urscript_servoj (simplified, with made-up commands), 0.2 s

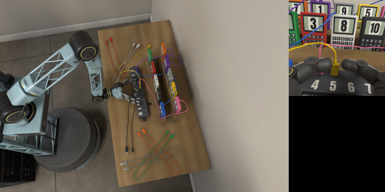R joints -32 67 -9 126 19 -101 101, 718 201 81, 99 17 3, 17 -99 1, 16, tips 0 -21 158, 30 124 157, 0 19 160, -30 123 158. Torso joints 513. Base. Camera 737 -374 1420, 2 35 -94, 100 -6 0
servoj([-0.5524, 1.1737, -0.1590, 2.2038, 0.3313, -1.7706, 1.7704])
rq_move(228)
set_thumb([0.000, -0.021, 0.158])
set_index([0.030, 0.124, 0.157])
set_middle([0.000, 0.019, 0.160])
set_ring([-0.030, 0.123, 0.158])
set_torso([0.513])
set_base([0.000, 0.000, 0.0000])

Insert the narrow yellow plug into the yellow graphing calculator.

servoj([-0.5624, 1.1547, -0.1460, 2.2642, 0.3426, -1.8117, 1.7678])
rq_move(227)
set_ring([-0.030, 0.124, 0.157])
set_base([0.000, 0.000, -0.0002])
